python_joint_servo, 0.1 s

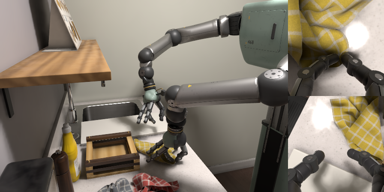R joints 76 35 -94 80 -64 14 103, 552 -119 1020, -12 41 -90, 86 50 11, 37, tips 0 -28 145, 23 101 130, 0 26 146, -23 102 129. L joints 61 20 -81 69 -73 -15 116, 545 75 929, -5 -17 -98, -96 28 0, 2, tips 0 17 145, 23 -103 129, 0 -3 147, -23 -103 129. Torso joints 939. Base. Camera 839 753 1465, -23 -91 -33, -97 25 -1
right.servo_j([1.332, 0.611, -1.648, 1.390, -1.114, 0.241, 1.796])
right.gripper.move(0.037)
right.move_thumb(0.000, -0.028, 0.145)
right.move_index(0.023, 0.101, 0.130)
right.move_middle(0.000, 0.026, 0.146)
right.move_ring(-0.023, 0.102, 0.129)
left.servo_j([1.071, 0.355, -1.415, 1.197, -1.273, -0.267, 2.019])
left.gripper.move(0.002)
left.move_thumb(0.000, 0.017, 0.145)
left.move_index(0.023, -0.103, 0.129)
left.move_middle(0.000, -0.003, 0.147)
left.move_ring(-0.023, -0.103, 0.129)
torso.move(0.939)
base.move(0.000, 0.000, 0.000)

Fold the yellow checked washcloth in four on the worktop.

right.servo_j([1.333, 0.609, -1.648, 1.386, -1.115, 0.243, 1.795])
right.move_thumb(0.000, -0.029, 0.145)
right.move_index(0.023, 0.103, 0.129)
left.servo_j([1.065, 0.357, -1.418, 1.196, -1.260, -0.272, 2.011])
left.gripper.move(0.000)
left.move_thumb(0.000, 0.012, 0.145)
left.move_index(0.023, -0.102, 0.130)
left.move_middle(0.000, -0.001, 0.147)
left.move_ring(-0.023, -0.102, 0.130)
